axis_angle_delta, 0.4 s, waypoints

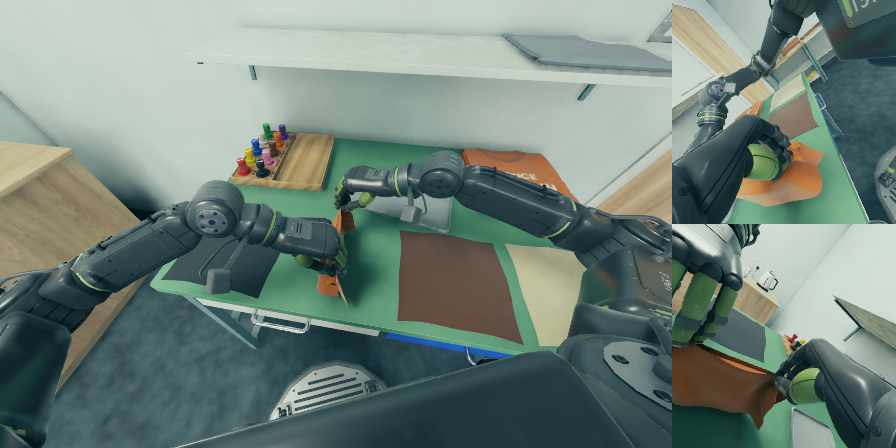R 459 -116 116, 23 32 -92, 55 74 40, 0, tips 19 47 122, 20 60 126, 3 50 124, -13 48 122, -28 50 109. L 302 -51 116, -5 -29 -96, 19 94 -29, 0, tips 20 -50 121, 23 -63 125, 7 -52 126, -12 -51 122, -28 -53 109. Base. Head -12 50. Camera 97 -17 500, 63 -13 -77, -21 -98 0

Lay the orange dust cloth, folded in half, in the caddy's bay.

right position: -0.1 -0.1 1.1; rotation: 0.74 -0.44 -0.51 4.7; thumb: 0.1 2.8 -1.6; index: -0.1 -2.5 -1.1; middle: 0.1 -0.7 -0.4; ring: 0.0 0.0 0.0; little: 0.0 0.0 0.0
left position: 0.0 0.1 1.0; rotation: -0.80 0.22 0.55 3.4; thumb: -0.1 -2.5 -1.5; index: -0.3 1.9 -0.7; middle: -0.2 1.1 -0.6; ring: 0.0 0.0 0.0; little: 0.0 0.0 0.0
base: 0.0 0.0 0.0
